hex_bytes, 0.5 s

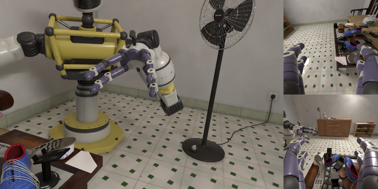R -563 74 556, 96 13 -23, -23 0 -97, 202, tips 29 -117 235, 29 116 235, -29 116 235, -29 -116 235. L -62 189 696, -28 42 -86, -93 11 36, 202, tips 29 117 235, 29 -117 235, -29 -117 235, -29 117 235. Camera 457, 2 30 95, 100 -7 0

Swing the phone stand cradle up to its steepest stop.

800800800800800800000800800800800800800800800800800800800992930D779C45C2813000800800800800800800800800800800800800
